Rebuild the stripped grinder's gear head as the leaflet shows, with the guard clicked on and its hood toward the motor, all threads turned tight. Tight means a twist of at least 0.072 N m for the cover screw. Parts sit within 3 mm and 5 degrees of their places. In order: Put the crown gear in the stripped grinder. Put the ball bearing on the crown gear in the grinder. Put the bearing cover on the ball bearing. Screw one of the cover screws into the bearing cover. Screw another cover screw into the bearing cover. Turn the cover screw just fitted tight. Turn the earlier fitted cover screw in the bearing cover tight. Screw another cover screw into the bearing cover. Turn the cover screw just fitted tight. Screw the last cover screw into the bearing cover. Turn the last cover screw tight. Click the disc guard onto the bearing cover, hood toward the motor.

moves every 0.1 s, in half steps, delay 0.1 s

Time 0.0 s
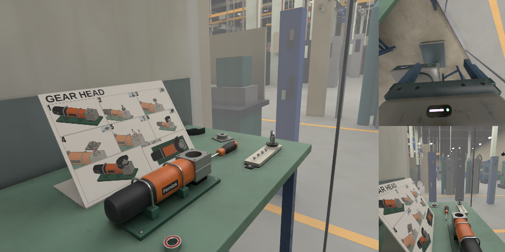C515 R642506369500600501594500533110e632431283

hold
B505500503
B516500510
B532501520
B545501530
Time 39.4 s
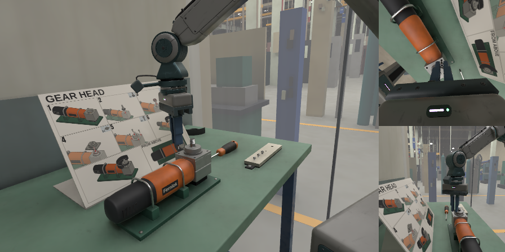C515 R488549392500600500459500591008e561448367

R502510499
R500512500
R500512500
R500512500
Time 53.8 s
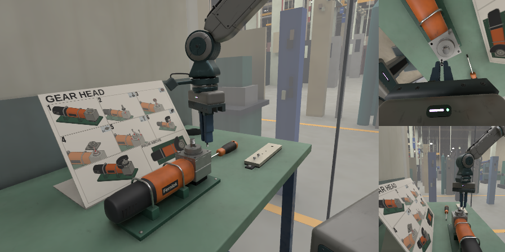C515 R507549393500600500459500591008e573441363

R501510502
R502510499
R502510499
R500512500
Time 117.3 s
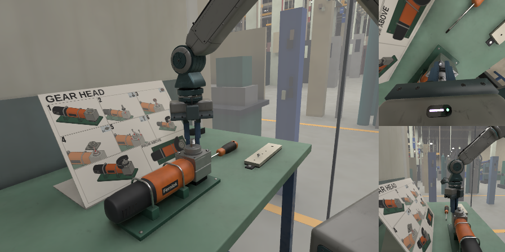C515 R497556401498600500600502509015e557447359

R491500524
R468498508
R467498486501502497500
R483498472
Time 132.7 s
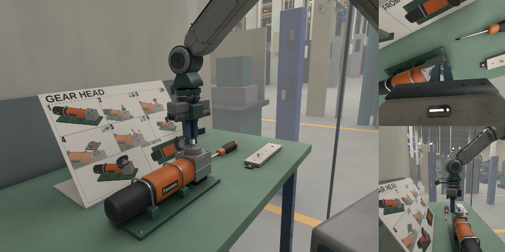C515 R496556402500600500584500554008e558448363

R503500501500554500500
R503500501500566500500
R503500501500568500500
R503500501499568498500
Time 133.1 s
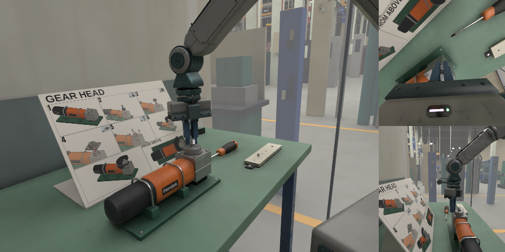C515 R496556403499600500597501524008e556448361

R504500500499564498510
R503498501500540500504
R503500501500516500500
hold
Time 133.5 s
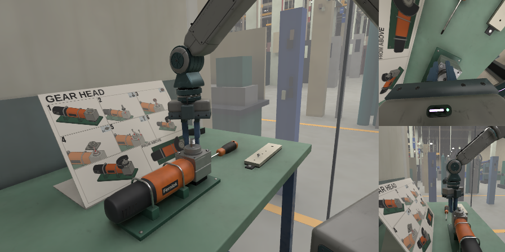C515 R497556403500600500598500483016e555448358

R500500500500492500500
R498500501500454500500
R497500499500412500500
R497500499500390500500
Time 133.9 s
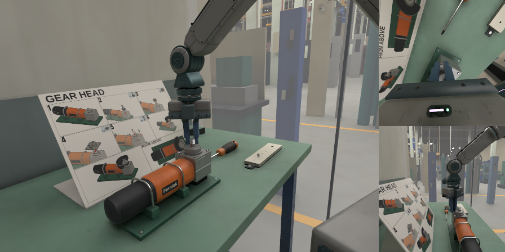C515 R497556403500600500600500494012e555448359

R497500499500394500500
R497500499500432500500
hold
hold
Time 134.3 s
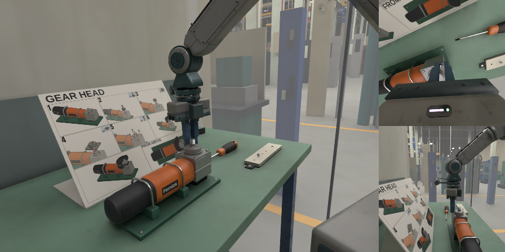C515 R496556403500600500581500558012e558448363

hold
R500498500500504500500
R500498500500508500500
R500498500500510500500
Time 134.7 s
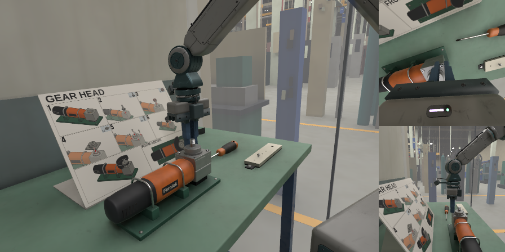C515 R496556403500600500581500558012e558448363

R500500500500510500500
hold
hold
hold
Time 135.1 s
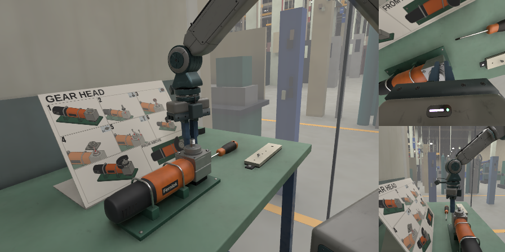C515 R496556402500600500584500554012e557448363

R503500501500500500488
hold
R500500500
hold
R500500500500508500500
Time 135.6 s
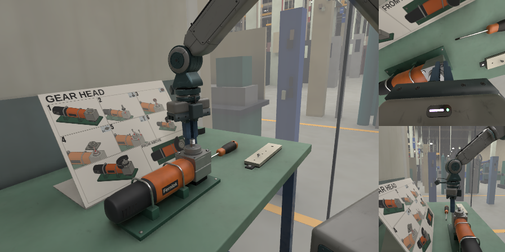C515 R496556402500600500584500554008e557448363

R500500500500524500500
R503500501500536500500
R503500501500540500500
R503500501500540500500
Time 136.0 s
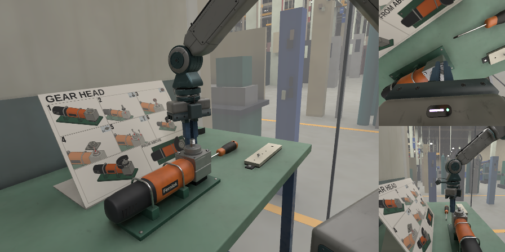C515 R496556403500600500591500540008e557448362

R503500501500540500500
R503500501500540500500
R503500501500540500500
R503500501500540500500
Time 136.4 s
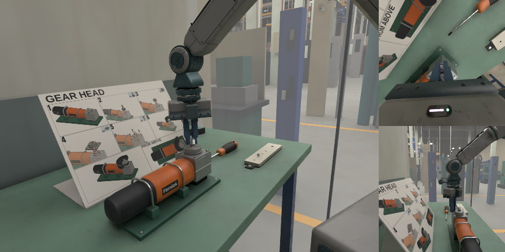C515 R496556403500600500599500512008e556448360

R503500501502540499500
R503500501502532499500
R503500501500516500500
hold
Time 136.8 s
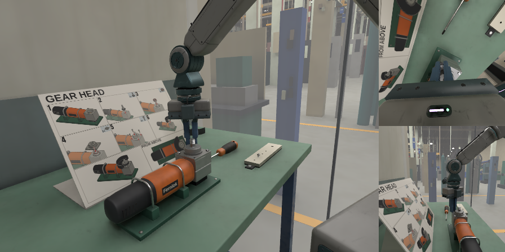C515 R497556403500600500599500485008e555448358

hold
R503500501500500500510
R503500501500496500504
R500500500500472500500
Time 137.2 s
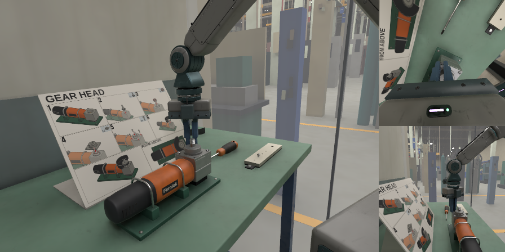C515 R497556403499600500598501483016e555448358

R493500499500450500500
R483498501500460500500
R472498501
R476498491
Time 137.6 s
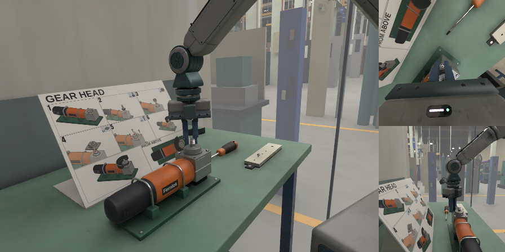C515 R496556403500600499600500507013e555448360

R484498479
R511500480502500504500
R534502493
R533502516
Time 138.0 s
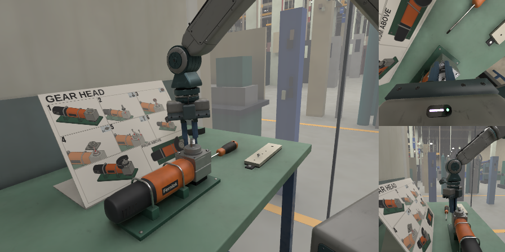C515 R496556401501600500600499508012e555448359

R519502527
R492500521
R468498508
R469498485
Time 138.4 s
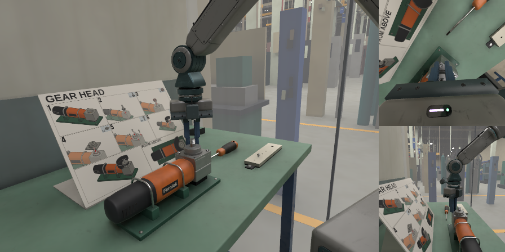C515 R497556403499600500600501509012e556448360

R484498474
R512500477
R533502492
R535502510
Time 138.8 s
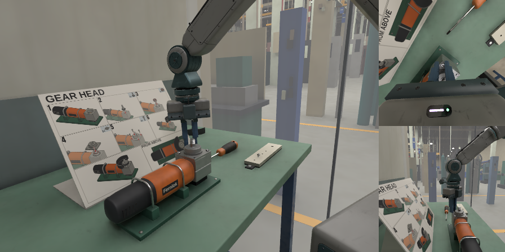C515 R496556401500600500600500508012e555448359

R524502520
R522502521
R522502521
R524502515500504496507
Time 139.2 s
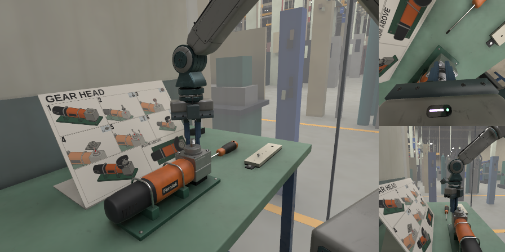C515 R497556402498600500600502509015e557447359

R525502513
hold
hold
R526502508
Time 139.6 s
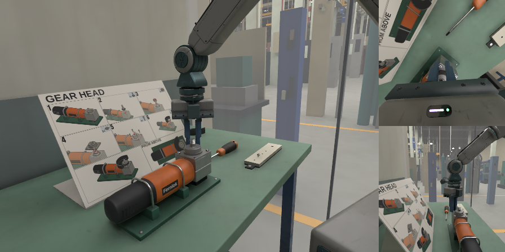C515 R497556403497600500600503508016e558447360

R526502508
hold
R526502508
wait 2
R494500505
R469498499
R467498486
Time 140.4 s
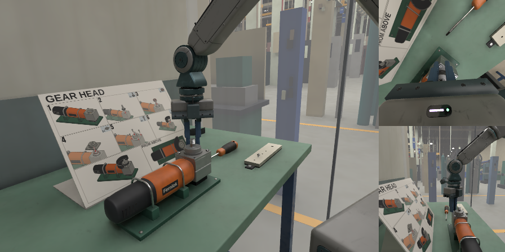C515 R497556403498600500600502507013e557447360

R483500472500498500500
R511502475
R533502492500498504500
R535502515
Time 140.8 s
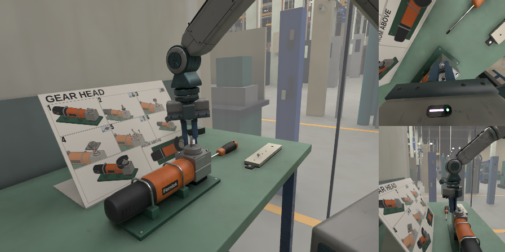C515 R496556401501600500600499507012e555448359

R519502527
R492500521
R468498508498504496500
R468498488
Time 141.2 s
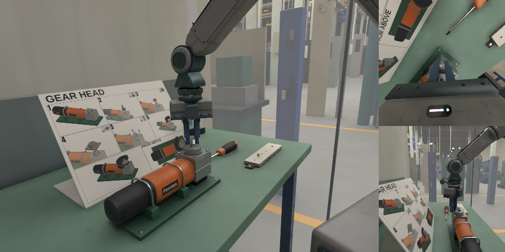C515 R497556403499600500600501509012e556448360

R484498474
R511500480502498504500
R534502493
R535502509
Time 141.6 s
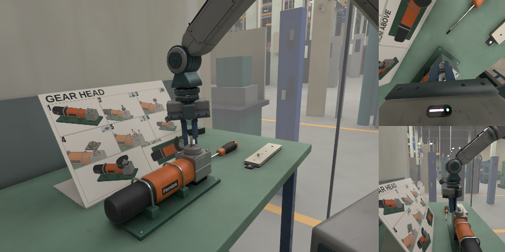C515 R496556401501600500600499507012e555448359

R524502520
R522502521
R522502521
R525502517500504496507
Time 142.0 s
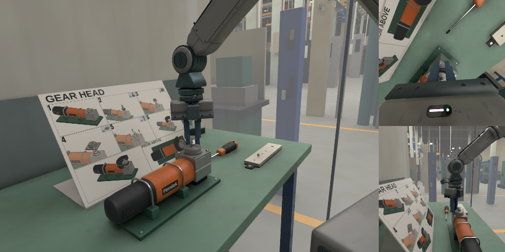C515 R497556402498600500600502509015e557447359

hold
R525502513
hold
hold
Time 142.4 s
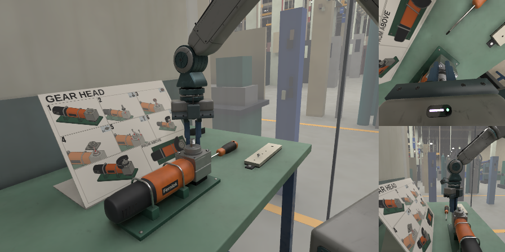C515 R497556403497600499600503508016e558447360

hold
R510500507
R497500503501498493500
R496500500502484495500
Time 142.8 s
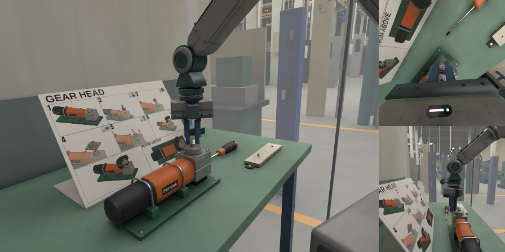C515 R497556403498600499600502507014e557447360

R498500496501466497500
R498500495500438500500
R498500495500422500500
R498498495500444500500
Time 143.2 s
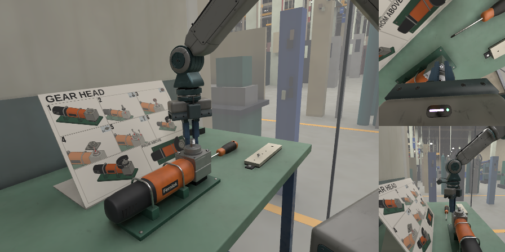C515 R497556403499600500592501538012e557448361

R497498497500478500500
hold
R501500502500500500488
hold
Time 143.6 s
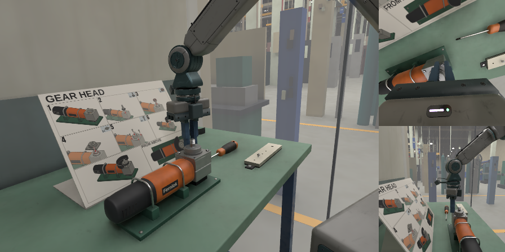C515 R496556402499600500584501554012e558448363

hold
R500500500
R501500502500506500500
R501500502500530500500
R503500501500554500500
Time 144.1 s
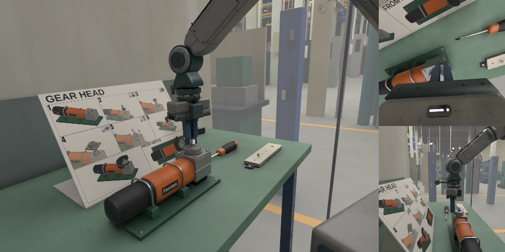C515 R496556402500600500585500553007e558448363

R503500501500566500500
R503500501500568500500
R503500501499568498500
R504500500499564498510
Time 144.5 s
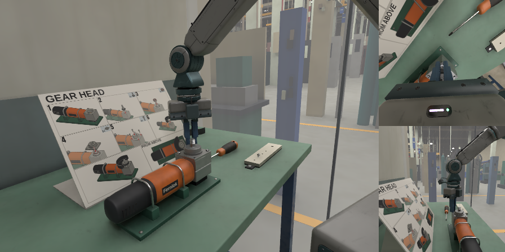C515 R496556403499600500599501512007e556448360

R502500499500542500504
R502500499502508499500
R498500501500456500500
R496500500500412500500
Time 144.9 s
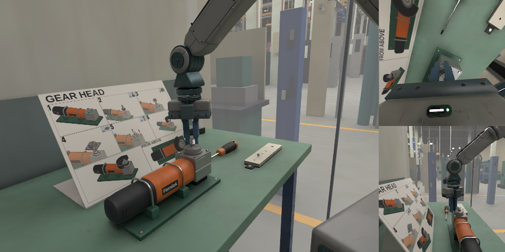C515 R497556403500600500599500483012e555448358

R498500501500392500500
R497500499500396500500
R497498499498432501500
hold
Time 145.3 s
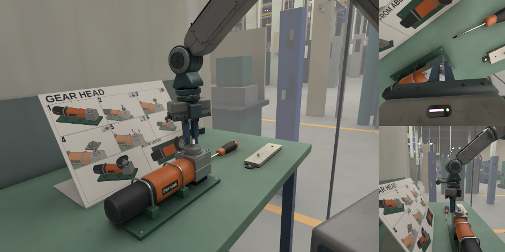C515 R496556403500600500587500549012e557448362

R502500499500496500500
hold
hold
R500500500500504500500
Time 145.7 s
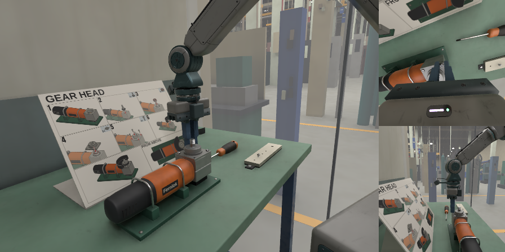C515 R496556402500600500580500559012e558448363

R499502498500508500500
R499502498500510500500
R500500500500510500500
hold
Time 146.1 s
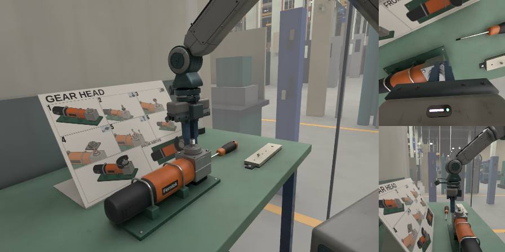C515 R496556402500600500583500556012e557448363

hold
hold
R500500500500500500488
hold
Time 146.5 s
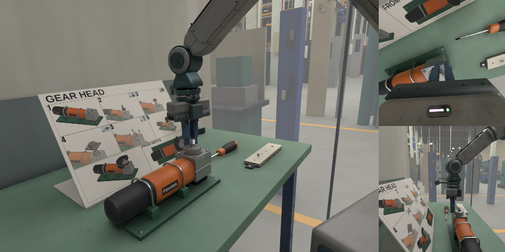C515 R496556402500600500584500554012e557448363

hold
R500500500
R500500500500504500500
R500500500500508500500
R500500500500500500500
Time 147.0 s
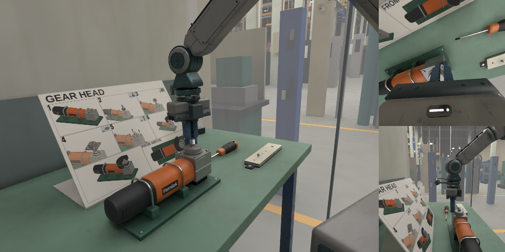C515 R496556402500600500585500553008e557448363

hold
hold
hold
hold
R500500500500504500500
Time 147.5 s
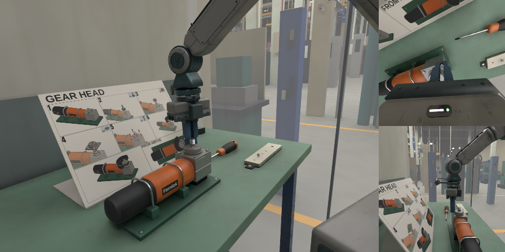C515 R496556402500600500585500553008e557448363

R500500500500524500500
R501500502500548500500
R501500502500560500500
R503500501502562499500
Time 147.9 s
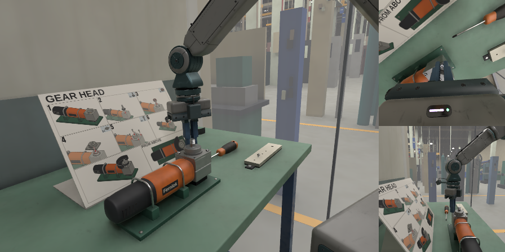C515 R496556403500600500595500533008e557448362

R503500501502560499500
R502500499500560500500
R503500501500560500500
R503500501500562500500
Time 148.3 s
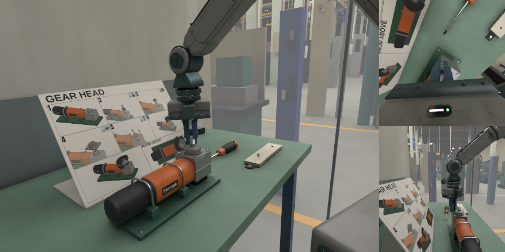C515 R497556403500600500599500489008e555448359

R504500498500562500500
R504500498500558500500
R502500499502536499500
hold
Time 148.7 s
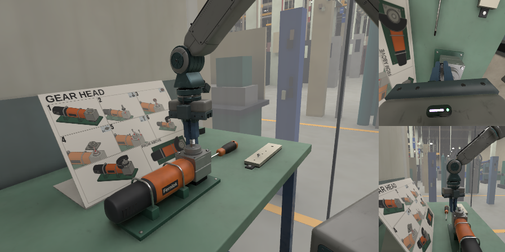C515 R497556402500600500586500449008e553448356

R502500499500502500500
hold
R502500499500500500510
R502500499500500500505
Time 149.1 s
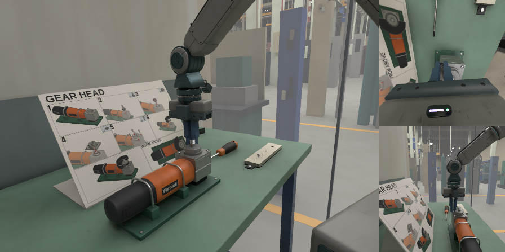C515 R497556402500600500585500447008e553448355

hold
hold
hold
hold
R499498503500478500500
